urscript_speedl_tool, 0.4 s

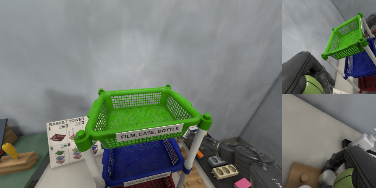R 283 693 529, -1 100 0, 16 0 99, 23, tips 15 26 125, 24 63 126, 6 64 126, -10 40 66, -22 39 60. L -361 88 143, 24 95 18, -76 30 -57, 0, tips 21 -44 80, 17 -48 124, 6 -44 75, -10 -40 66, -22 -39 59. Base. Head -6 26. Camera 724, 0 44 90, 100 0 0

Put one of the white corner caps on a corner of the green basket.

speedl(in_tool([-0.001, -0.001, -0.070, 0.00, 0.00, -0.02]), a=5) # right
rq_move(245) # right
set_thumb([0.005, 0.043, -0.015]) # right
set_index([-0.002, -0.012, -0.007]) # right
set_middle([-0.002, -0.019, -0.008]) # right
set_ring([0.000, -0.001, -0.006]) # right
set_little([0.001, 0.002, -0.003]) # right
speedl(in_tool([0.000, 0.000, 0.000, 0.00, 0.00, 0.00]), a=5) # left
rq_move(255) # left
set_thumb([0.000, 0.000, 0.000]) # left
set_index([0.000, 0.000, 0.000]) # left
set_middle([0.000, 0.000, 0.000]) # left
set_ring([0.000, 0.000, 0.000]) # left
set_little([0.000, 0.000, 0.000]) # left
set_base([0.000, 0.000, 0.000])
set_head([0.00, 0.00])
